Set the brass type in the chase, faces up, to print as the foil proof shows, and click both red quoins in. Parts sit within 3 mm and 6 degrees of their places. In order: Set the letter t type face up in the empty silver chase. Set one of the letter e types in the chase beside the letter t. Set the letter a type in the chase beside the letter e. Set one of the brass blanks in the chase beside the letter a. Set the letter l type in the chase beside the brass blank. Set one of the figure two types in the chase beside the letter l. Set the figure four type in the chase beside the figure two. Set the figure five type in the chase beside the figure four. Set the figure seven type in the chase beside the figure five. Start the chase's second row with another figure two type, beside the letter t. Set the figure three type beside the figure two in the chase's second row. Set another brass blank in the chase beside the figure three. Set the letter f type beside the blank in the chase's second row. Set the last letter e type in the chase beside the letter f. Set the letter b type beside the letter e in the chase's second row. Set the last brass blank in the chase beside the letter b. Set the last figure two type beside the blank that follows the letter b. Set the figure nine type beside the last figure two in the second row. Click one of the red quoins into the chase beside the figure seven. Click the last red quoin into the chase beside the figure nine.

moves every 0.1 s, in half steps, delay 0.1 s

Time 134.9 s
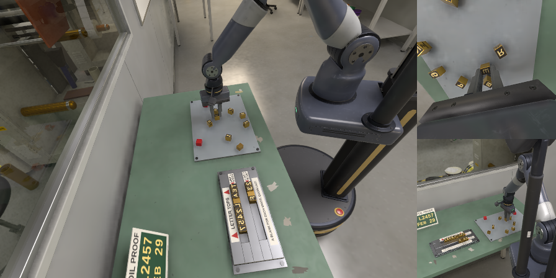C548 R497647412500600500402500480020e544517412

R502470501
R503462497499504502500
R506462487499514502500
R511466472500526500500
R514478451500544500500
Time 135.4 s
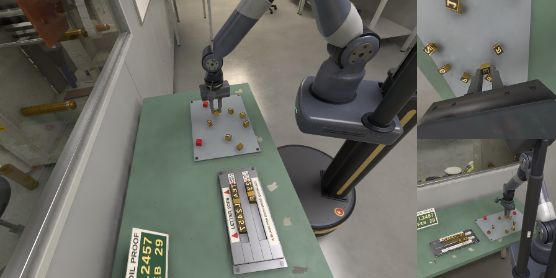C548 R498639411500600500401500485020e549512411

R518490436498560499500
R521496424498570499500
R522498418498576499500
R524498414498578499500
R524498414498578499500
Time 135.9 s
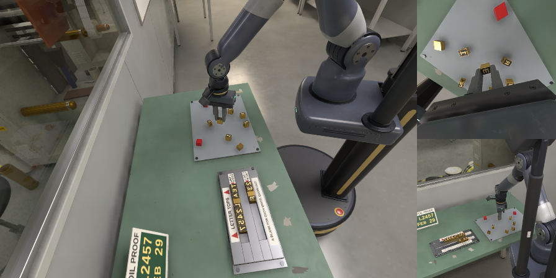C548 R502636393500600500408500540020e553510402

R523498416500580500500
R523498416498580499500
R523498416498580499500
R523498416498580499500
R523498416498580499500
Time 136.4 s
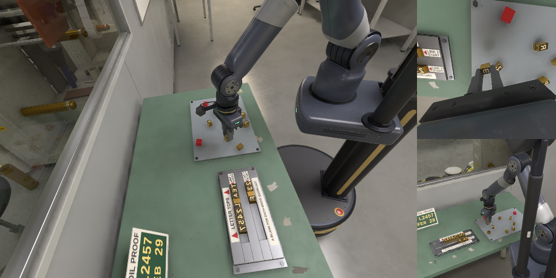C548 R508636369500600500459500591020e556510389

R523498416498580499500
R523498416500580500500
R525498417500578500500
R523498416498580499500
R521498415498580499500
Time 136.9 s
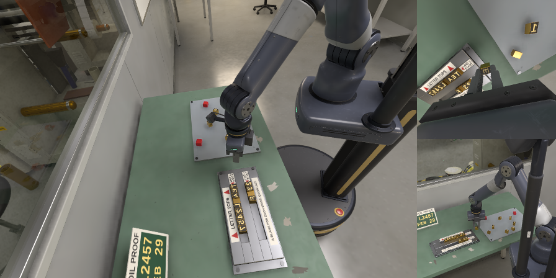C548 R514636346500600501532499595020e560513377

R523498416498580499500
R523498416500580500500
R522500418500578500500
R521504421500574500500
R518506436497562501500
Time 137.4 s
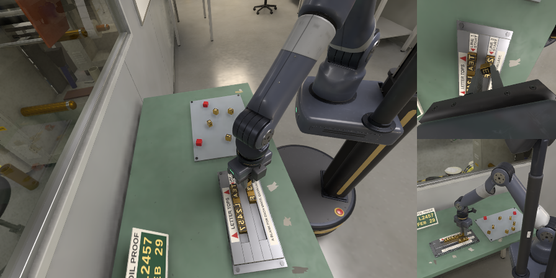C548 R520637320501600500591499542020e563519363

R515508452498548499500
R510510469498530499500
R502510486500514500500
R502506496500506500500
hold
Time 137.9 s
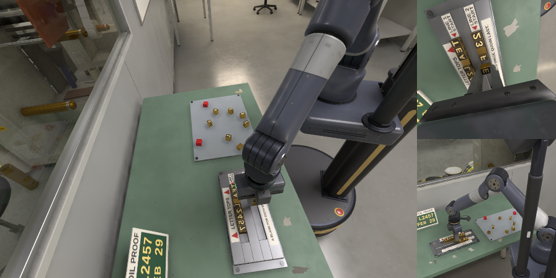C548 R522639310501600500599499512020e563523358

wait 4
R501498503
hold
R499498502
hold
hold
R501506503
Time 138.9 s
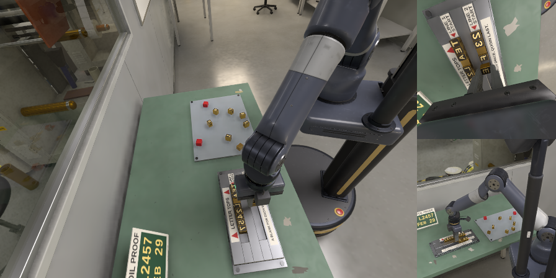C548 R522640310501600500599499511020e563523358

R501514503
R501518503
R501518503
R501516503
R501512503
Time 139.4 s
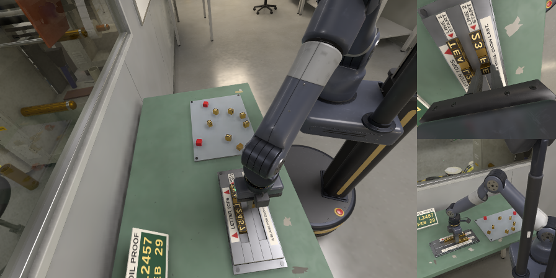C548 R522644311501600500599499511020e562525357

R501510503
R500510504
R499506506
R499504506
hold
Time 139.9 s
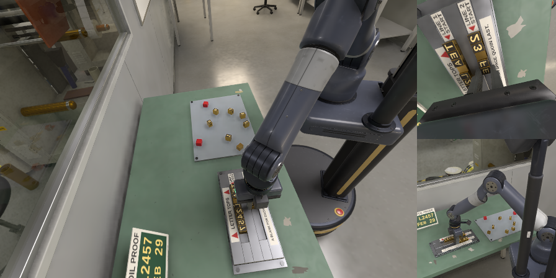C548 R522647311501600500599499511020e561527356

hold
R500500504499500502510
R501500503499500502509
hold
R502498501
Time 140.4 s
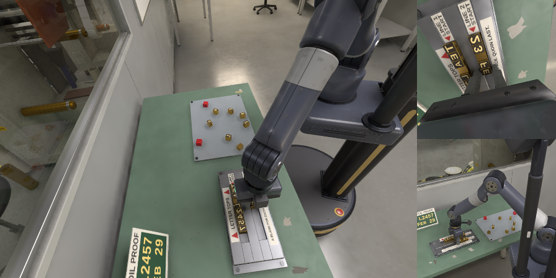C548 R522647311500600499599500511029e561526356

R502492501
R502484501
R501476503500498500500
R498470508500496500500
R495470524500488500500
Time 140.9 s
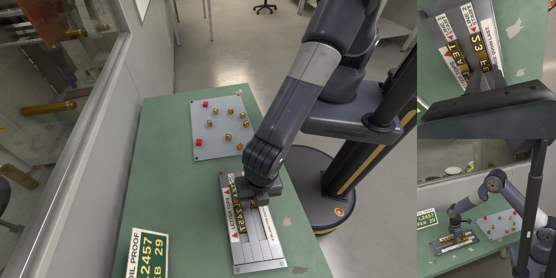C548 R522643312500600499599500512029e563524358

R491474544500474500500
R485482572500456500500
R479492598500440500500
R472496619502428501500
R470498627502422501500
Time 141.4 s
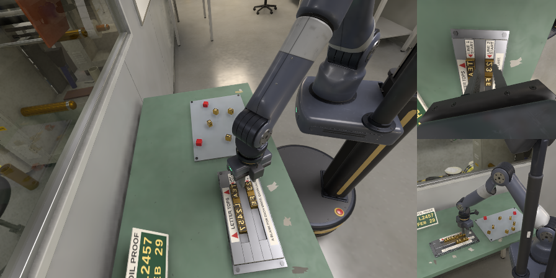C548 R518639330501600499588500548029e561517367

R472500628500420500500
R472500628500420500500
R472498628502420501500
R471498630501418503500
R470500627501418503500
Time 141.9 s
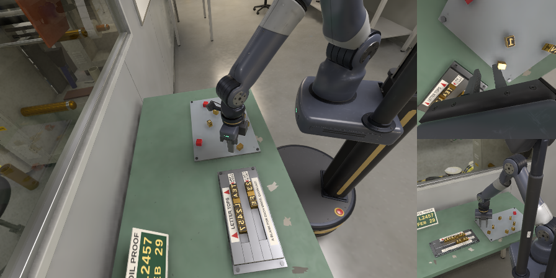C548 R510639365501600500531500595029e556512385

R470500629502418501500
R471498630502420501500
R471498630502418501500
R470500627502420501500
R472504619502424501500
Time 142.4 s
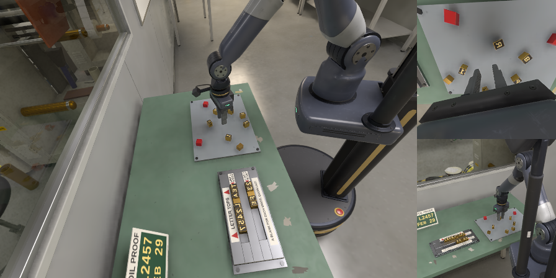C548 R501639403500600499451501587029e551511407

R478508602502436501500
R483508576502452501500
R490508546502470501500
R494508522502484501500
R498506508
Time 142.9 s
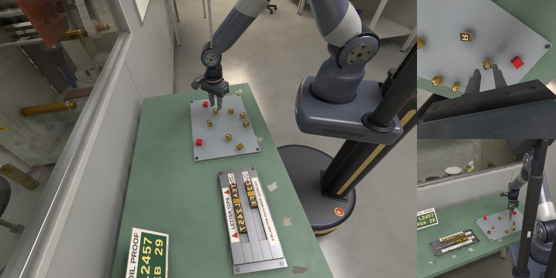C548 R497641421500600500422500562029e548513416

hold
hold
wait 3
R503500499
hold
hold
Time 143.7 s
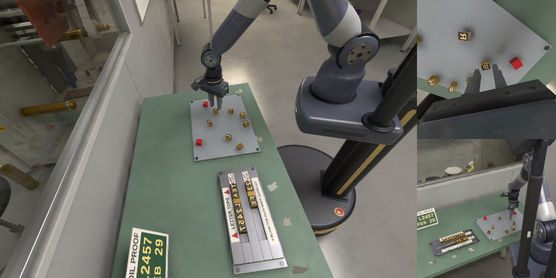C548 R497642421500600500421500561029e547514417

hold
R502506501
R502514501
R502518501
R502518501
R502514501
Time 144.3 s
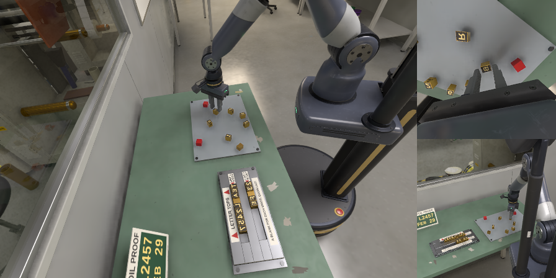C548 R497645421500600500421500561029e546516417

R502508501
hold
hold
R502498501500500500471
hold
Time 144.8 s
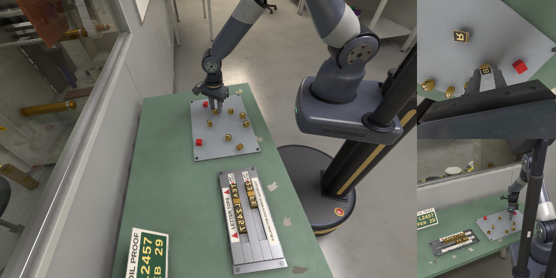C548 R497647421500600500421500561025e545517417

hold
hold
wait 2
R502490501
R502482501
R503470499
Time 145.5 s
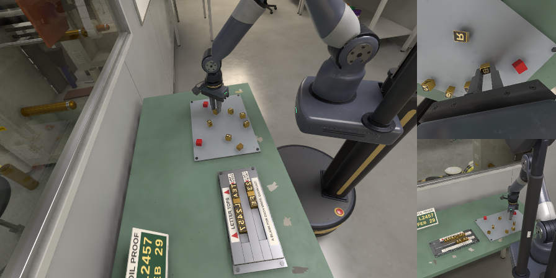C548 R497646421500600500421500561020e546516417

R502464495500502500500
R506462481500512500500
R511466461500524500500
R517476433500540500500
R522488409498554499500
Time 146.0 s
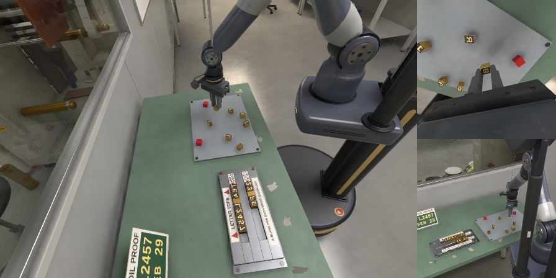C548 R499637415500600501430500571020e551511411

R526496395498562499500
R528498385500570500500
R530498382499572502500
R530498382497572501500
R526498385498570499500
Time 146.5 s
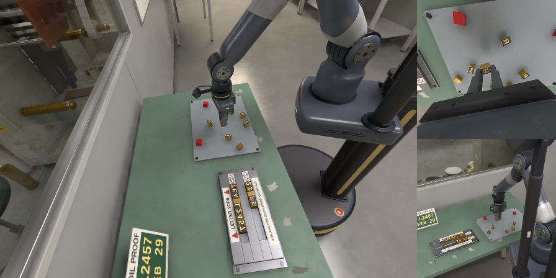C548 R505636387500600501477499597020e555509399

R527498383498572499500
R529498384498572499500
R529498384498572499500
R527500383498572499500
R527498383497572501500
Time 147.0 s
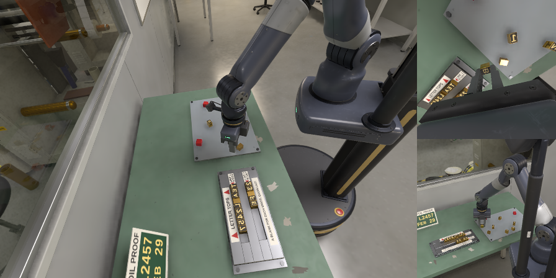C548 R512636355501600501543499590020e558511382

R526498385499570502500
R528498385500570500500
R528500385498570499500
R526502391498568499500
R522506409498556499500
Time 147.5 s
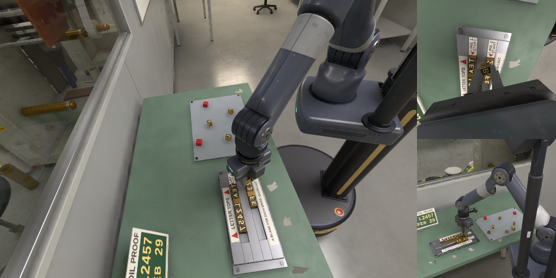C548 R520637320501600500592499539020e563520362

R517510429498544499500
R510510458500528500500
R506508483500514500500
R502504496
R500502500
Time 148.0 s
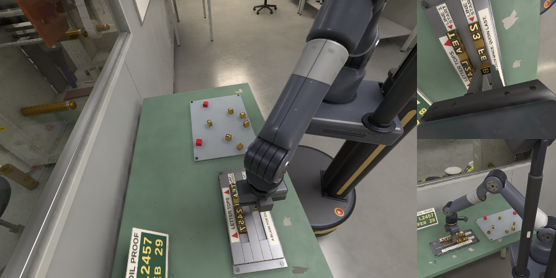C548 R523639306501600500599499511020e564525356

hold
hold
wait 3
R500498504
hold
hold
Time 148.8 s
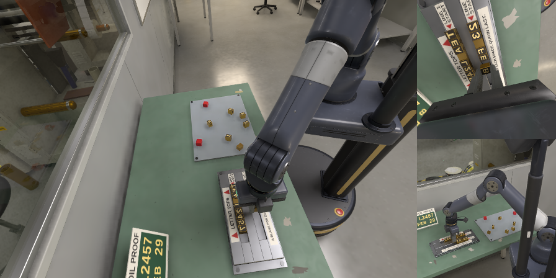C548 R523640306501600500599499511020e564525356

hold
R502506501
R501514503
R501518503
R501516503
R501514503
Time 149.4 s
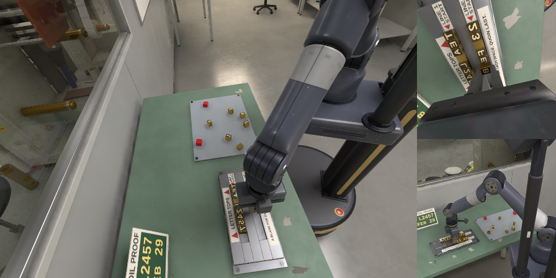C548 R523643307501600500599499511020e563527355

R501514503
R501512503
R501510503
R500506504
R499504506
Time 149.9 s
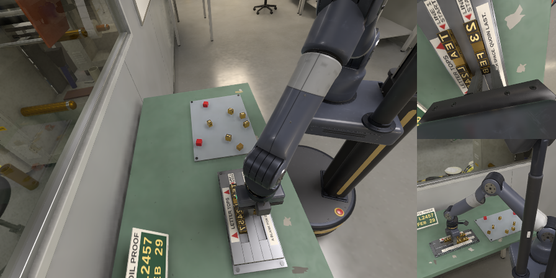C548 R523647307501600500599499511020e562528354

R499502506
hold
hold
R500500504500500500510
R501500503500500500509
hold
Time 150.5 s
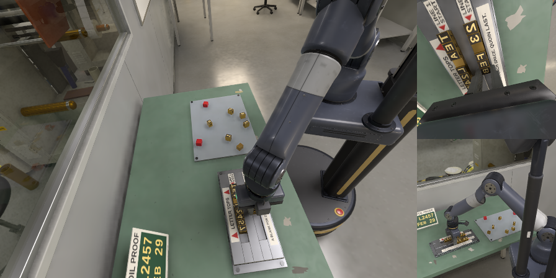C548 R523647307501600500599499511022e562528354

hold
R502492501
R502484501
R501476503
R499470506
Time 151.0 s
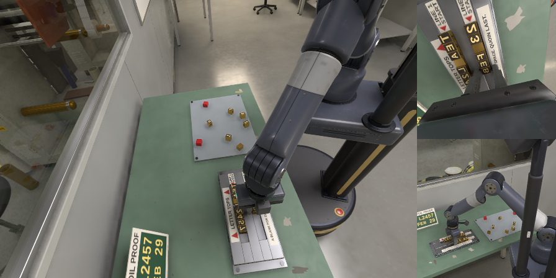C548 R523645307501600500599499511029e562527355

R499470522500494500500
R500474539500488500500
R496482566500482500500
R494492590500474500500
R493496607500470500500
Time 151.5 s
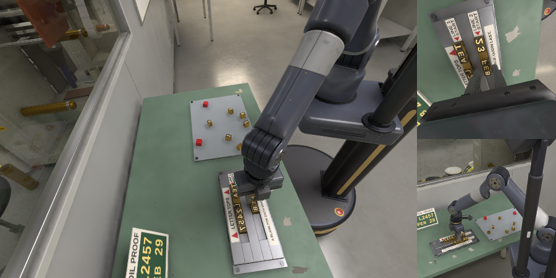C548 R522639316501600500598499519029e563521361

R493498611500468500500
R492500615502466501500
R492500613502466501500
R494502614500466500500
R494504609500468500500
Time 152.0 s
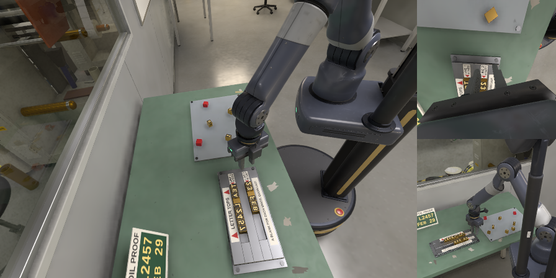C548 R520639345501600500588499548029e561512376

R494506590502474501500
R496508571502480501500
R498510543502488501500
R499508522500494500500
R501504507
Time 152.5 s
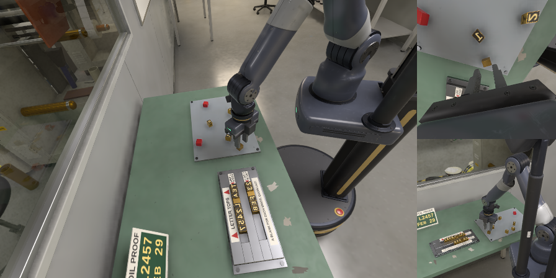C548 R519641367501600500575499566029e558509387

R501502503
hold
hold
hold
R502508501
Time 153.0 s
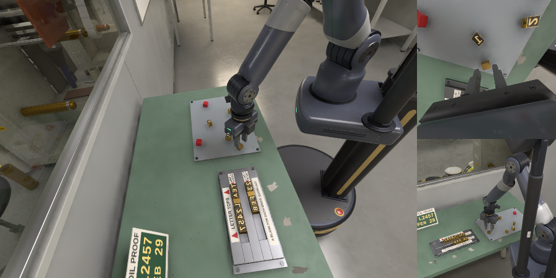C548 R518642368501600500575499566029e558510387

R502516501
R501520503
R501518503
R501514503
R502508501
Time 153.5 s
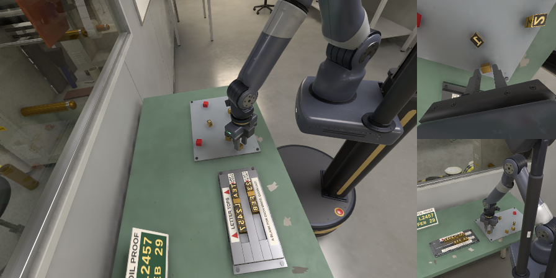C548 R519647368501600500575499566029e555513385

hold
R502500501
R502500501500500500471
hold
hold
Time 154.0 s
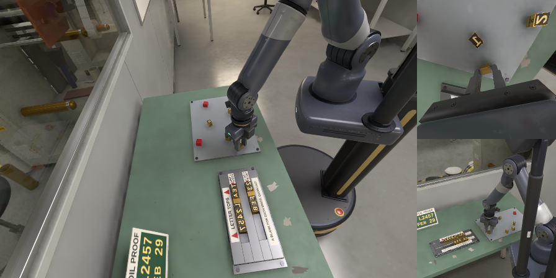C548 R519647368501600500575499566022e554513385

R501498503
hold
hold
hold
R502490501
R502482501
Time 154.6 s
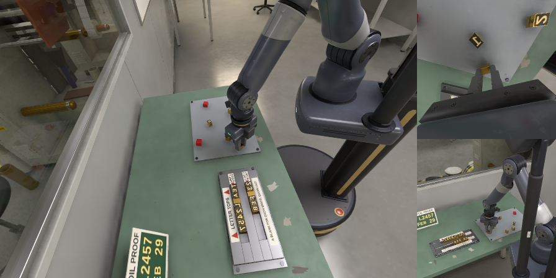C548 R519647368501600500575499566020e555513385

R502472501
R502464496
R503462479500506500500
R505466460500512500500
R507478433500518500500
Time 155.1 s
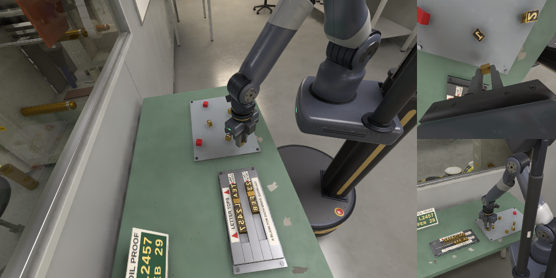C548 R519639365501600500577499564020e559509386

R509488407500524500500
R511496389500530500500
R510498382498534499500
R511498380498534499500
R511498380498534499500
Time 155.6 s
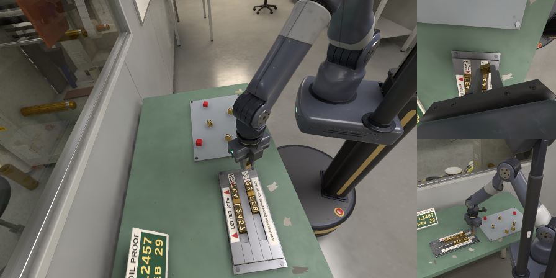C548 R521637337501600500591499542020e563512374

R510500382497532501500
R508504387499530502500
R507508407500526500500
R507510426498522499500
R505510456498514499500
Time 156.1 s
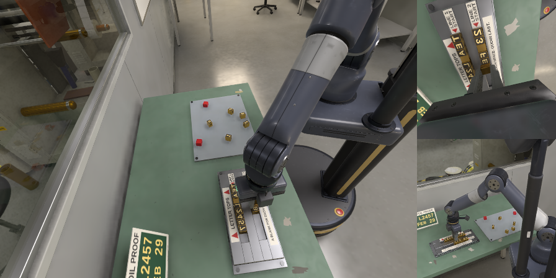C548 R523639307501600501599499515020e564523358

R502508481
R500504496
R500502500
hold
hold
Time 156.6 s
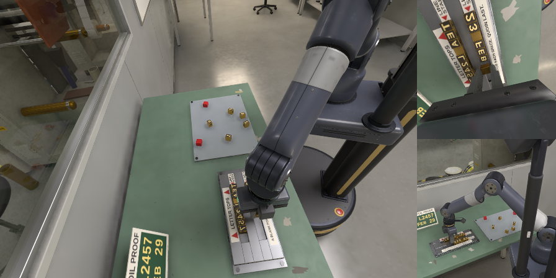C548 R523640303501600500599499511020e564527354

hold
R501506503
R501514503
R501518503
R501516503
R501514503
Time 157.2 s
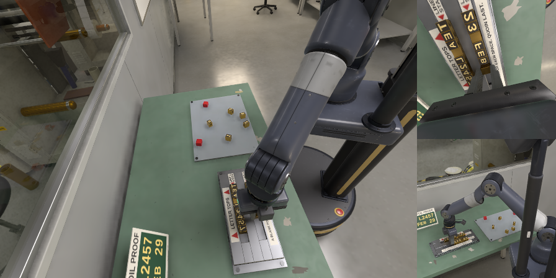C548 R523644303501600500599499511020e563528353

R499512502
R501512503
R501510503
R500506504
R499504506
